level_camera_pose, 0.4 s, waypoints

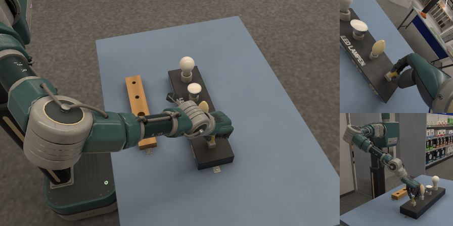R 114 771 470, 1 100 0, 80 0 60, 11, tips 14 34 124, 24 60 126, 5 60 126, -10 43 56, -22 42 51. Base. Camera 874, -2 81 59, 100 2 0
R529693368501600500580500560011t500500500i500500500m500500500r500500500l500500500 B500500500

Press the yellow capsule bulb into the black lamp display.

R525675367500600499580500560039t501484501i499516500m501515500r500498505l501498505
